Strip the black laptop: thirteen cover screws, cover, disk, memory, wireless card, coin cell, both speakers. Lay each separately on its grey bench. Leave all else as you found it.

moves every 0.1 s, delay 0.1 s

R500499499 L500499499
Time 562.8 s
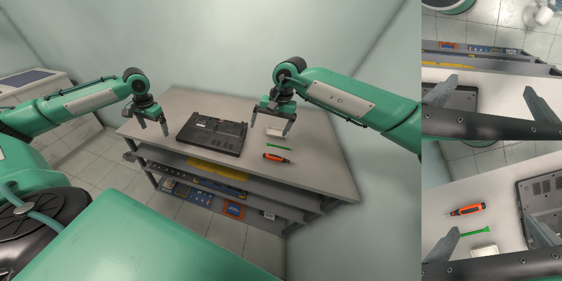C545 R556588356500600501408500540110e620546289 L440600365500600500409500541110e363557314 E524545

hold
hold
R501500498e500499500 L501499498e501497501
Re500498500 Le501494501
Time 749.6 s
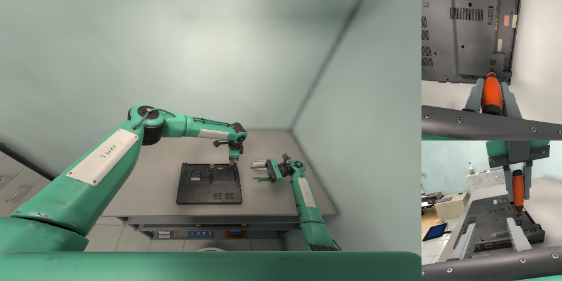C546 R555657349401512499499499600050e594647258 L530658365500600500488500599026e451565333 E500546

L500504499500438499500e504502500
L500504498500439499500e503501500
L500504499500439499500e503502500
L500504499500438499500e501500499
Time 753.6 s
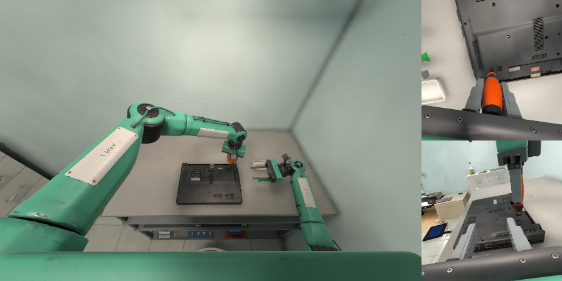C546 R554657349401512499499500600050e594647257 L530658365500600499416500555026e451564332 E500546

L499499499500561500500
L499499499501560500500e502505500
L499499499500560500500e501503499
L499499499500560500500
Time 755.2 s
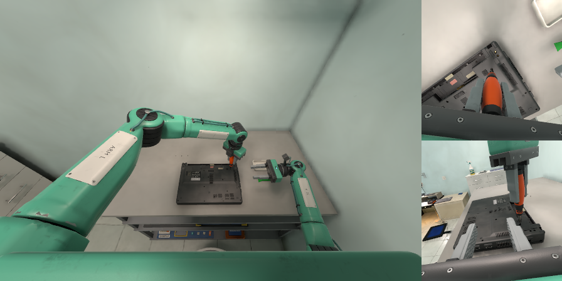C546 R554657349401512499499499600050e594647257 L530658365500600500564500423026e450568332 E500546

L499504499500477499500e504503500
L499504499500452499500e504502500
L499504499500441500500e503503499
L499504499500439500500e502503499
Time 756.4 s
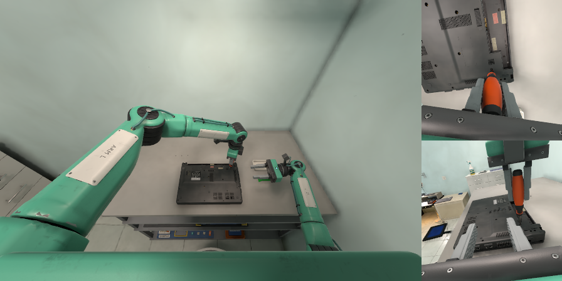C546 R555657349401512499499499600050e594647258 L530658365500600500510500599026e451565332 E500546

L500504498500439499500e503502500
L500504498500439499500e503502500
L500504499500439499500e501501499
L500504499500438499500e503503500
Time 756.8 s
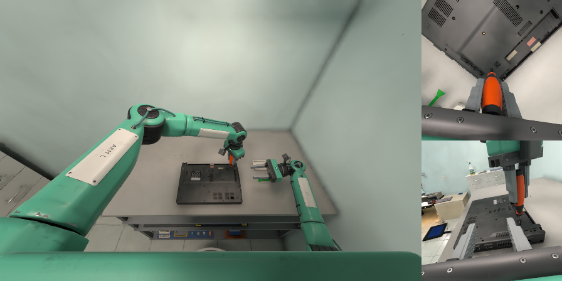C546 R555657349401512499499499600050e594647258 L530658365500600499429500571026e451564333 E500546

L500504499500437499500e503502500
L500504499501438499500e502502500
L500504499501438499500e503501500
L500504499501438499500e504501500
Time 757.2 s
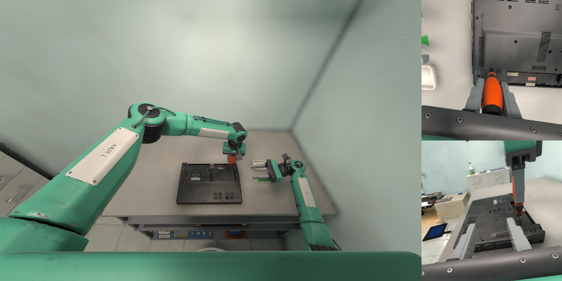C546 R555657349401512499499499600050e594647258 L530658365500600500401500489026e452563333 E500546

L500504499500438499500e504501500
L499504499500438499500e503501500
L499504499501438499500e503500500
L499504499501439500500e503499499
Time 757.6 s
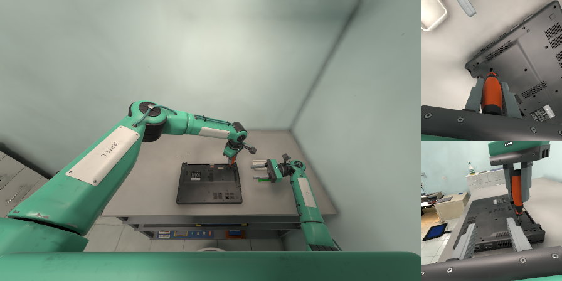C546 R555657349401512499499499600050e594647258 L530658365500600500447500415026e453562333 E500546

L499504499500438500500e504499499
L499504499500443499500e504501500
L499504499500463500500e502502499
hold
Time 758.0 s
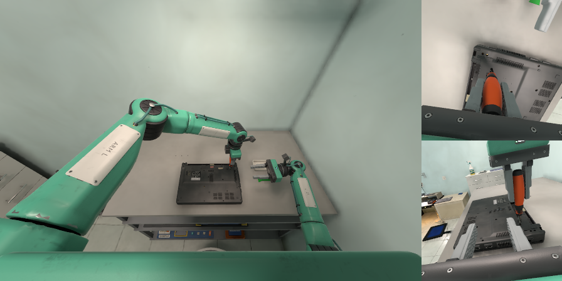C546 R554657349401512499499499600050e594647258 L530658365500600500519500402026e454560333 E500546

hold
hold
L499501499
L499498499501503500500
L499497499501523500500e501499500
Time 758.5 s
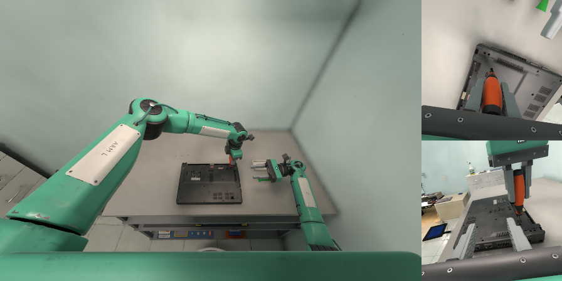C546 R554657349401512499499500600050e594647257 L530658365499600500519500402026e454559332 E500546

L499497498500546499500
L499498497500558500500e498506500
L498499498500560500500
L499499499500560500500e501507500
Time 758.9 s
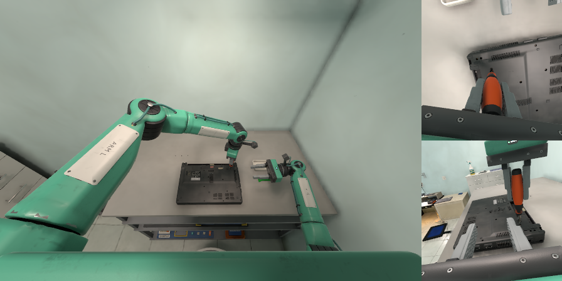C546 R554656349401512499499500600050e594647257 L530657365500600500445500417026e452561332 E500546

L499499500500560500500
L499499499500560500500e499505499
L499499499500560500500
L499499499500561500500e502506500
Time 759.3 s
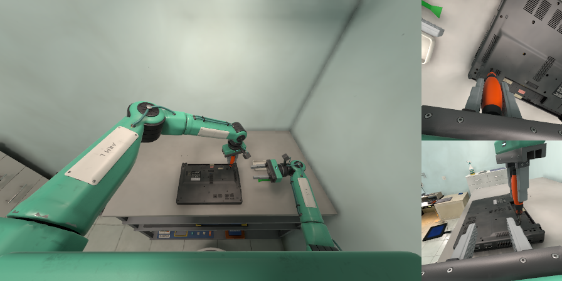C546 R554657349401512499499499600050e594647257 L530658365500600500400500491026e451563332 E500546

L499499499500560500500
L499498499500559500500e499504499
L499498499500560500500
L499499499500560500500e501502499
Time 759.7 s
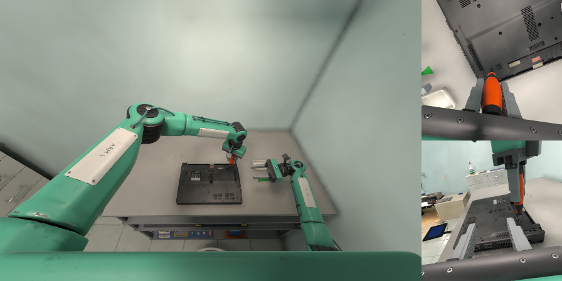C546 R554657349401512499499499600050e594647257 L530658365500600499431500572026e450565332 E500546

L499500498500560500500
L499499499501560500500e501505500
L499499499500559500500
L499499499500560500500e500503499
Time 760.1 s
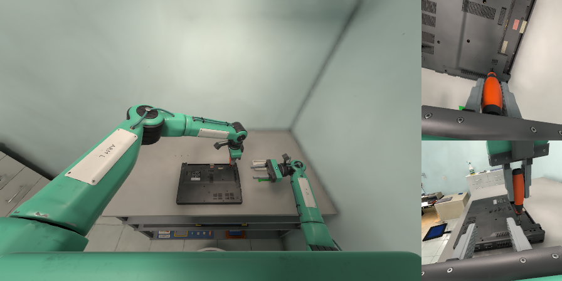C546 R554657349401512499499500600050e594647257 L530657365500600500513500599026e450566332 E500546

L499499499500561500500
L499498499500560500500e500502499
L499499499500560500500
L499498499500560499500e501502500
